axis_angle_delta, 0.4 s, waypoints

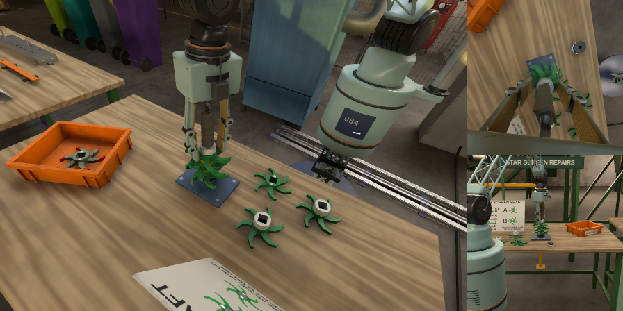R 742 -326 935, 0 0 -100, -92 40 0, 71. Base. Camera 1098 -48 1320, -65 -36 -68, -54 84 8

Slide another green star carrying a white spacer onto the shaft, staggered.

position: -0.1 0.1 15.0
base: 0.0 0.0 0.0
